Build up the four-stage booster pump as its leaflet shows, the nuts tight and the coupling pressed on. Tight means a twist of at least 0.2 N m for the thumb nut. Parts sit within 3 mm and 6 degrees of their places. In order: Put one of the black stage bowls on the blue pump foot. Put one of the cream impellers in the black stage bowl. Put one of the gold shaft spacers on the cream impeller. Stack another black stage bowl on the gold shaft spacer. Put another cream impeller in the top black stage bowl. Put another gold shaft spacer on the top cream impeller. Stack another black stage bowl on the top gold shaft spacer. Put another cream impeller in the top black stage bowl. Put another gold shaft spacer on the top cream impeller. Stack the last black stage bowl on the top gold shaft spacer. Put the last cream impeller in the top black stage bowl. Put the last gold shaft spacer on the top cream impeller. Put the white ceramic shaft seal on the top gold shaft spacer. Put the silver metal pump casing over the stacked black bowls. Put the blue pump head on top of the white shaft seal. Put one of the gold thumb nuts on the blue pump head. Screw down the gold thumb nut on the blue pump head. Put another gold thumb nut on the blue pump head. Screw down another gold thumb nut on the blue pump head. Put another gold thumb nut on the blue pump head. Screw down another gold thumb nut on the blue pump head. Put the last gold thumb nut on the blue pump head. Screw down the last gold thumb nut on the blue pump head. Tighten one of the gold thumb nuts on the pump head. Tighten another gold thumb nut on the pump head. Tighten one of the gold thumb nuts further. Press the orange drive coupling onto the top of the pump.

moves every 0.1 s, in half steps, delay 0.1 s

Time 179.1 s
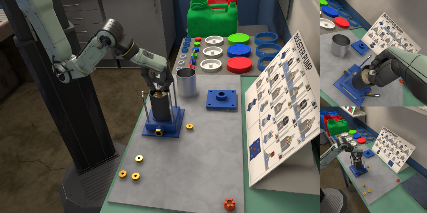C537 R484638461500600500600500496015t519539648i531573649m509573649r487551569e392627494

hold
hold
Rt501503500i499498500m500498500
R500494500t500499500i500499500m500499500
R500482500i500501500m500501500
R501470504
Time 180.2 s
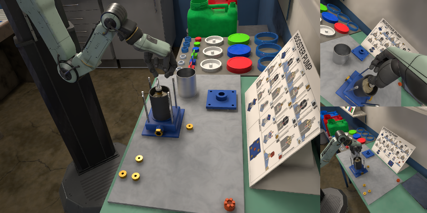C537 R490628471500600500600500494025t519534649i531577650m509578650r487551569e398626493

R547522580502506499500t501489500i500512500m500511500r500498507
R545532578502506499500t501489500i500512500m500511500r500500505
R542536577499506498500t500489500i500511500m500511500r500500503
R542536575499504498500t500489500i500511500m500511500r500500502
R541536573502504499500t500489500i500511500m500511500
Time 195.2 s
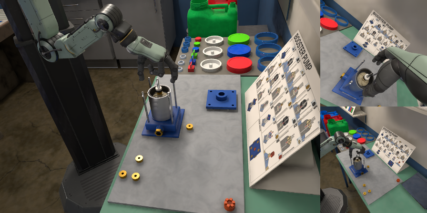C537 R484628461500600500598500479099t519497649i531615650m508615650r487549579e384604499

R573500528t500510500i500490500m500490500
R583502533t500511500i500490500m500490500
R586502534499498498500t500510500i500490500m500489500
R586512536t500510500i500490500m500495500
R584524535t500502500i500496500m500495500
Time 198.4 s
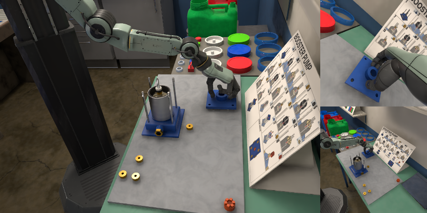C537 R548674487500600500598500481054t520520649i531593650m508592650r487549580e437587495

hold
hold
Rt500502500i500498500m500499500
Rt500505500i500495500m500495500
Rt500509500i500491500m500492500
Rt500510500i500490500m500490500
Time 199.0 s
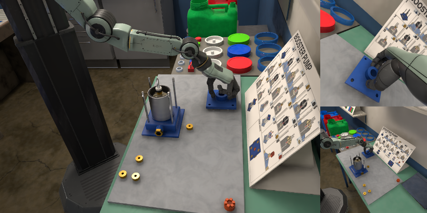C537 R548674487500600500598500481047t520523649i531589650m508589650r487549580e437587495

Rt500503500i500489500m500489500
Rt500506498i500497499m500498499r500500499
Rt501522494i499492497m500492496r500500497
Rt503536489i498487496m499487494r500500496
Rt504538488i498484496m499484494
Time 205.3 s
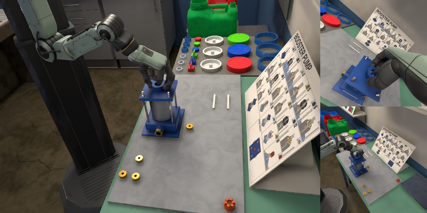C537 R484635461500600500598500482037t520528649i531583650m507584650r487551567e381604500

Ri500501500m500501500
R498502501
Rt500500499i500501500m500501500
Rm500501500
Rt500496500i499505500m500505500r500500501
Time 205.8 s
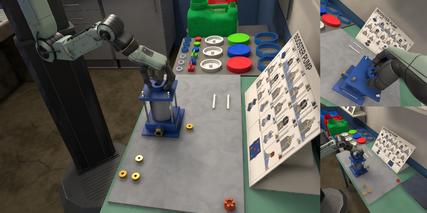C537 R484635461500600500598500482042t520525649i532586650m507586650r487551567e381604500

Rt500493500i499508499m501508499r500498506
Rt500495501
Rt500498500i500502500m501502500r500499506
R500490500t500501500m501498500r500499507
R499472498
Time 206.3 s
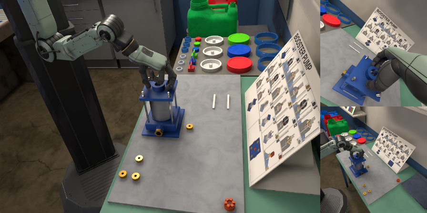C537 R484636461500600500598500482055t519519649i531593649m508594649r487549573e381604500

R492464481i500499500
R478466455r500500502
R468484430r500500501
R462510418
R460534418
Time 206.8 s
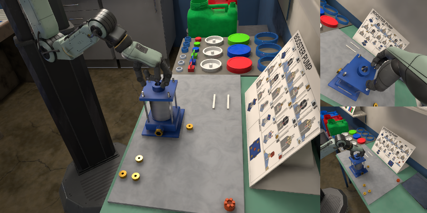C537 R480629452500600500598500482052t519520648i531592650m509592649r487548580e384604498

R464552425
R466564431
R469570434498502501500
R470572436
R470572436
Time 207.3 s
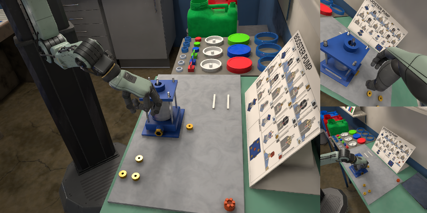C537 R470643431500600501598500482052t520520648i531592650m509592649r487548580e385604496

R471568440
R473562446
R478554456
R484546467
R490538480
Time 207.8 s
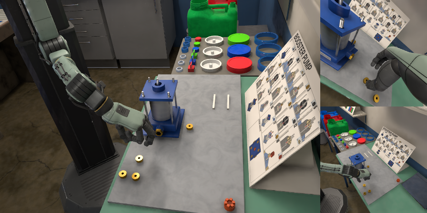C537 R462662415500600501598500482052t520520648i531592650m509592649r487548580e388603489

R495526491
R499514496500502500500
R500506500
hold
hold
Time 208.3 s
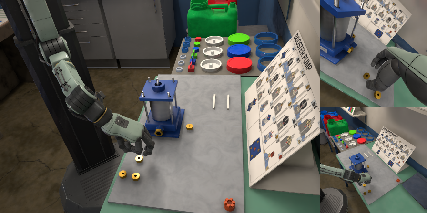C537 R461668412500600501598500481052t520520648i531592650m509592649r487548580e389603487

R500500500
hold
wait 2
R500516500t500503500i500497500m500497500
R500530500t500505500i500495500m500496500
R501536502m500496500
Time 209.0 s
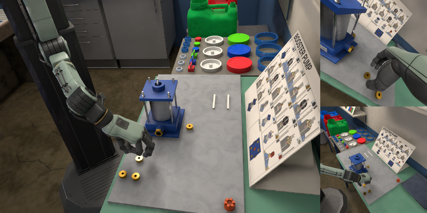C537 R461671412500600500598500481049t520522648i531590650m508590649r487548580e389603487

R501534502t500504500i500495500m500496500
R500528500t500503500i500496500m500496500
R500520500t500503500
R500512500t500507499i500497500m500497500r500500499
R500508500t500499500i500499500m500500501r500500501
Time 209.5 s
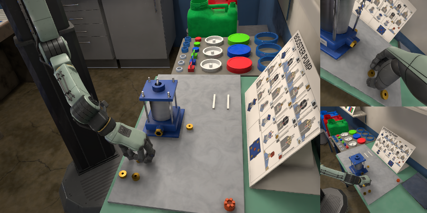C537 R461678412500600501598500481037t520528648i531584650m508585649r487548580e389602486

R500504500t500502500i500499500m500499500r500500501
R500502500t500498500i500501500
hold
Rt500499500r500500499
Rt500500501i500499500m500499500
Rt500504500i500495500m500496500
Rt500508500i500491500m500492500
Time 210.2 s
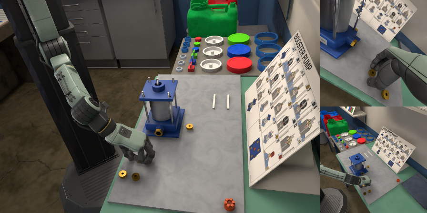C537 R461679412500600500598500481035t520529649i531583650m508583649r487548580e390602486

Rt500510500i500490500m500490500
Rt500510500i500495500m500496500
Rt500498500i500499500
Rt501507497i499495498m499496498r500500499
Rt501516495i498491497m499491497r500500496
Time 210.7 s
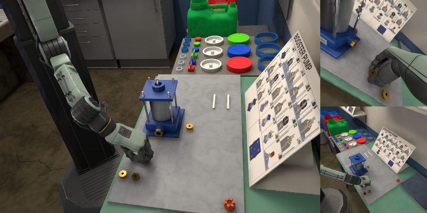C537 R461679412500600500598500481020t520536649i531575650m508576650r487548579e390602486

Rt502525492i498488496m499489496
Rt502523492r500500496
Rt502523492i498487496m500489495r500500497
Rm500488495r500500497
Rr500501497
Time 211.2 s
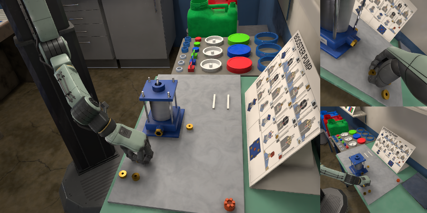C537 R461679412500600500598500481017t520538648i531574650m508574649r487549574e390602486

R500496500r500501497
R500484500
R501468504r500501497
R509446514
R516428526
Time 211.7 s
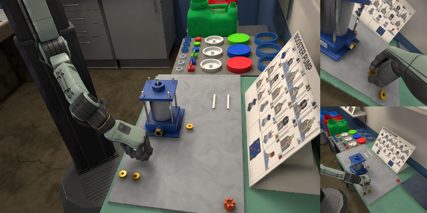C537 R461674413500600500598500481017t519538648i530573650m508574649r487550569e389602487

R525420540r500502499
R532416549500500500500
R535414552
R535414552
R533414553
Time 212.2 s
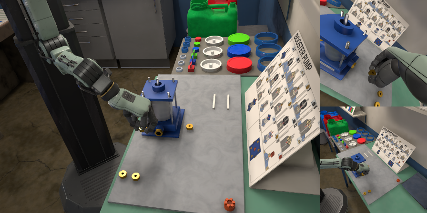C537 R469651425500600499598500481017t519538648i530573650m508574649r487552568e386603493

R533414553
R535416552
R537418553
R543430564502502499500
R550446573
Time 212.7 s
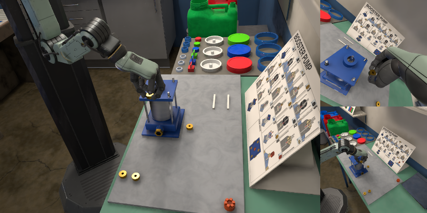C537 R479627440500600499598500480017t519538648i530573650m508574649r487552568e388603494

R554468582
R556488587
R554500582
R548506573
R535520554
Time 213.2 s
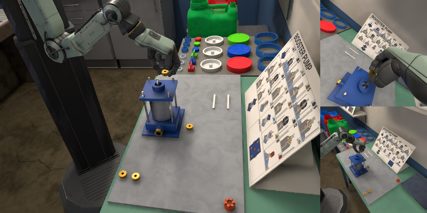C537 R493622463500600499598500479016t520538648i530572650m508574650r487552568e392603495

R524530537
R510530518
R502524506
R500512500t501520494i499491497m499489495
R500504500500502500500t501515496i499493498m499491496r500500499
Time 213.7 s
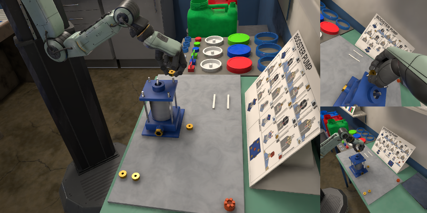C537 R498629470500600500598500480016t520538648i530572650m508574650r487552568e392603497

hold
Ri499494498
R500498500t501516495
hold
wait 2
R502500499
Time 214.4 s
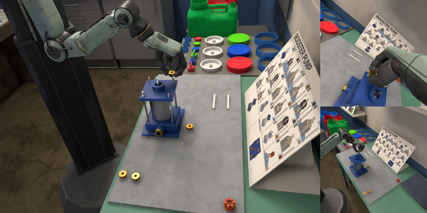C537 R498629470500600500598500479016t520537648i531572650m507574649r487552567e392603497

R502502501
R502506501
R500512500
R500514500
R500512500
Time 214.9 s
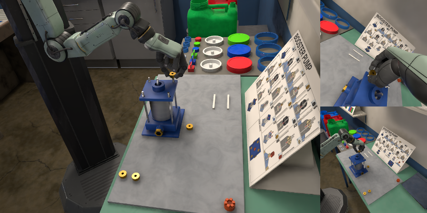C537 R498631470500600500598500479016t520537648i531572650m507574649r487552567e391603497

R500512500
R500512500
R498512501
R498510501500504500500
R500506500500526500500
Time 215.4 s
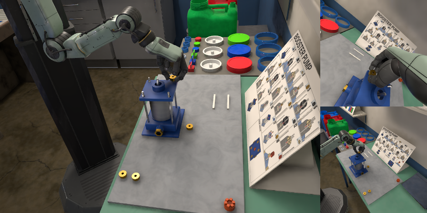C537 R498634470500600500598500478016t520537648i531572650m507574649r487552567e390603498

R500502500500548500500t500518495i499492498m500490496
R500500500499538498500t501520494m500489496
Rt501522493i498491497m500488495
R499500498500502500500t502523492i498491496m500487494
Rt503523492
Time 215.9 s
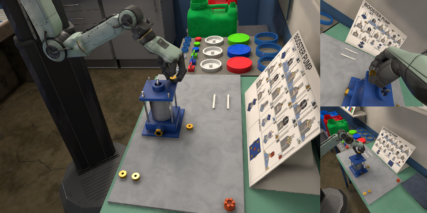C537 R499635470501600500589499455016t518538648i531571649m508575649r487552567e389603499

Rt502520493i498492497m499489495
R499500498t501508498i499497500m499495499
R501502496t500499500i500500501m500500501
R503502491i500501500m500501500
R504504486
R506504486t499501500i500501500m500502500
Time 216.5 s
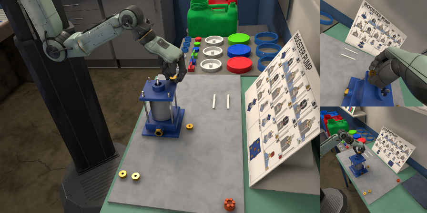C537 R499635470501600500589499455020t519535649i531572650m508575650r487552567e390603498

R508502485t498501499i500502500m500503500
R508502485500500500500t499498499i500507500m500506500r500499502
R509502487t501495499i500511500m500509500r500498506
R506500492t502491499i500513500m500511500
Rt503488499i500513500m500511500r500499506
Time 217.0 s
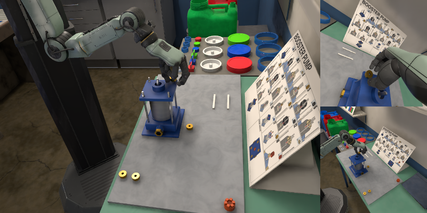C537 R500635466500600500589500455033t517528648i531580650m508582650r487551569e392603498

Rt503486500i500512500m500511500r500499506
Rt501494501m500507500r500499506
Rt500500501r500499504
hold
hold
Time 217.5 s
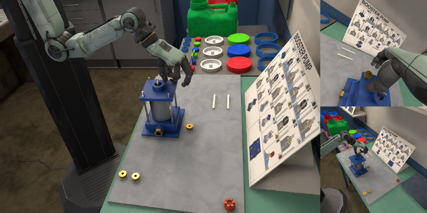C537 R500635465500600500589500455062t520515649i531596650m508596650r487549579e392603497

R517500516
R534500529
R544500522
R545500505
R538500482500500500500
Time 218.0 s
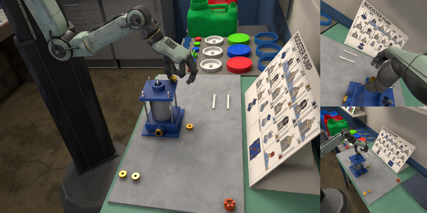C537 R507635470500600500589500455063t521514649i531596650m508596650r487549579e397602497

R527500465t498504500
R504500459t497503500
R483498457t494505499
R464500471t492501499
R453502489t493497500
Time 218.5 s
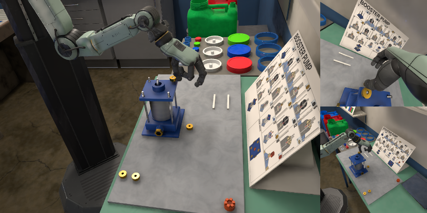C537 R512635462500600500589500454055t523521649i531596650m508596650r487549579e403601494

R456502514t495494500
R468502533t499492501
R492502542t501494500
R515502541t504495501
R533500525t505499500
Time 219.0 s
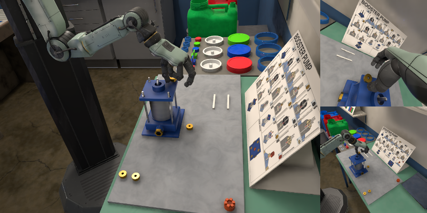C537 R503635466500600500589500455061t513515648i531596650m508596650r487549579e395603497

R544500505t506502500
R539500484t504505500
R527498465t502508500
R505498456t499508500
R485500457t496507500
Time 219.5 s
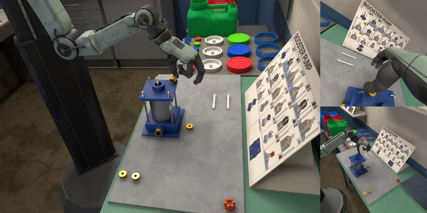C537 R512635467500600500589500454064t525513649i531596650m508596650r487549579e403601495

R463502469t493502500
R453502489t493498500
R456502514t494493500
R468504533t497491501
R490504543t500490501
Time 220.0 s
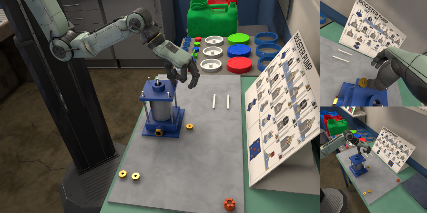C537 R505635461500600500589500454052t516524648i531596650m508596650r487549579e397602496

R513502542t504492501
R534500527t507496500
R544500507t507501500
R539500484t505505500
R527498466t502507500
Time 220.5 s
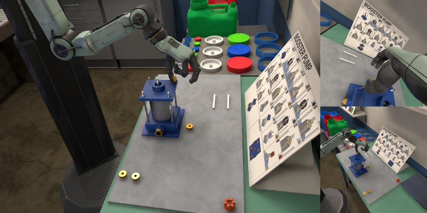C537 R509635470500600500589500455068t520509649i531596650m508596650r487549579e399602497

R504500457t499507500
R483500457t496506500
R464500471t492503500
R453502491t492498500
R456504514t493494500
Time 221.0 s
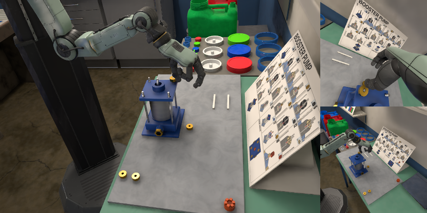C537 R511635461500600500589500454055t525522649i531596650m508596650r487549579e401602494

R466504533t497491500
R490502543t500490501
R513502542t504492501
R534502527t507496501
R544500507t508501500
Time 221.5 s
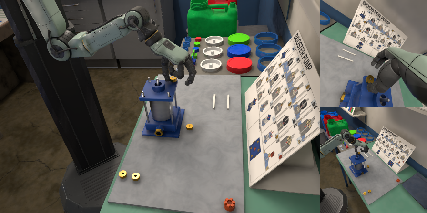C537 R504635468500600500589500455065t513512648i531596650m508596650r487549579e395603497

R540498486t506506500
R527498466t503509500
R505500456t499509500
R483500457t496507500
R464500471t493503500
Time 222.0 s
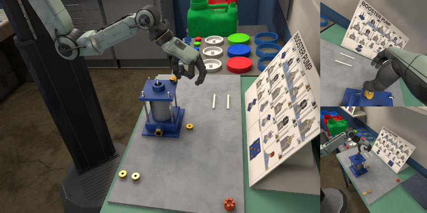C537 R513635464500600500589500454060t526517649i531596650m508596650r487549579e403601495

R453502491t493499500
R456504514t494495500
R468504533t497492500
R490502543t500491500
R514502544t504492501
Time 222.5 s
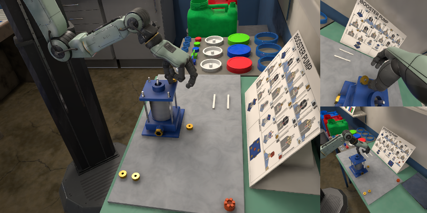C537 R504635463500600500589500455055t514522648i531596650m508596650r487549579e395603496

R534500529t507496501
R544500507t508501501
R540500486t506505500
R527500466t503508500
R505500456t500509500
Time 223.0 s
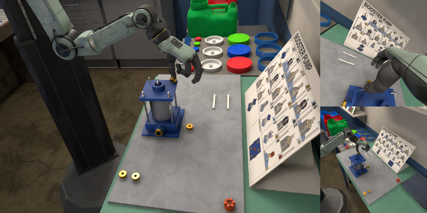C537 R511635469500600500589500455068t522509649i531596650m508596650r487549579e401602496

R483498457t496508500
R464500471t493504500
R453502491t493499500
R456502514t494495500
R468502533t497491500
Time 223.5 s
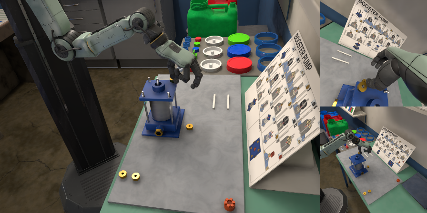C537 R507635461500600500589500454051t520525648i531596650m508596650r487549579e399602495

R491502545t500490500
R512502545t504491500
R532502530t507496501
R545500509t508501501
R541500483t505504501
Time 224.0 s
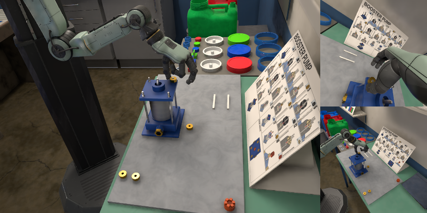C537 R506635470500600500589500455066t517511648i531596650m508596650r487549579e397602497

R527500465t502506500
R504500457t499505500
R481500458t497504500
R462500472t493501500
R451502492t494498500
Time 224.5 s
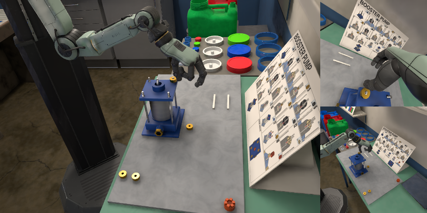C537 R512635462500600500589500454057t524519649i531596650m508596650r487549579e403601494

R449504518t494493500
R452502536t497490500
R469500528t501492500
Rt502497500
R501502502t502500500
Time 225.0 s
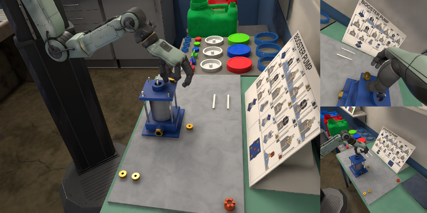C537 R500635465501600500589499454061t517516648i531596650m508596650r487549579e392603497

Rt502502500
hold
hold
hold
R498500501
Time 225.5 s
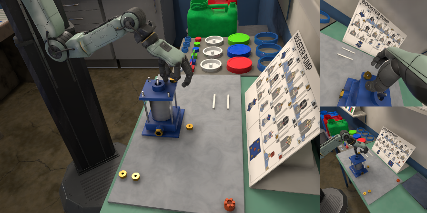C537 R501635465500600500589500455060t520516648i531596650m508596650r487549579e392603497

hold
hold
hold
hold
hold
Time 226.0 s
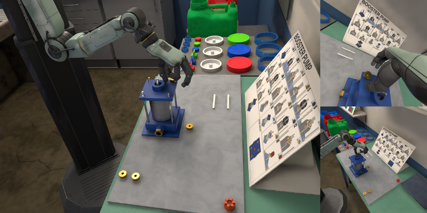C537 R500635465500600500589500455060t520517648i531596650m508596650r487549579e392603497

hold
hold
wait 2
R500482500t500502500i500498500m500499500
R499462498t500505500i500495500m500495500
R492446488500504500500t500508500i500492500m500492500
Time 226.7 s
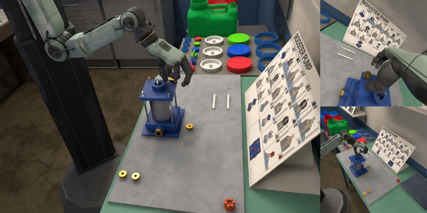C537 R500634465500600500589500455059t520517648i531595650m508596650r487549579e392603497

R483444472500510500500t500510500i500490500m500490500
R468466445500512500500t500503500i500495500m500495500
R458494423501512502500t500502500i500496500m500496500
R453518416501512502500t500502500
R454534420500512500500t500503500
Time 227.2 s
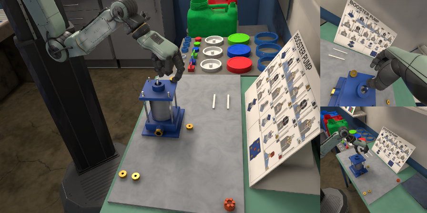C537 R494624454500600500585500447041t520525648i531585650m508586650r487549579e393603495

R456544424498514501500t500506499i499497499m500497499
R457548427498514501500t499500500i499500500m500499500
R457552429498512501500t500502500i500499500m500499500
R459554429498512501500t501508499i500496500m500497500r500500498
R459554427498514501500t500499500i501501500m500501500r500500501
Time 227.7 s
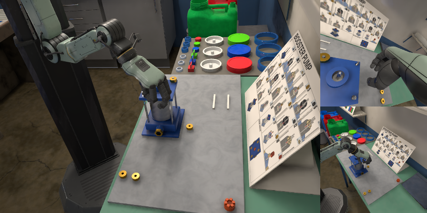C537 R482636433500600501578500438035t519529648i530583650m508583649r487549579e388603495

R459554427498514501500r500500501
R459554429498512501500t499495501
R459552429498512501500
R459552429498514501500
R459552429498514499500
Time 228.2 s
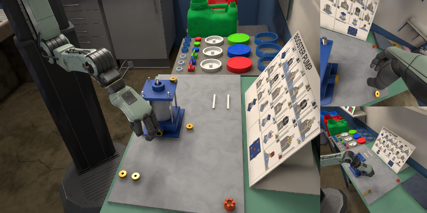C537 R471649414500600501571501429036t519529648i531584650m508584649r487549580e388603493

R463548434498512499500
R468542443498512501500
R476538457498514501500
R484534469496514501500
R491528484496510501500
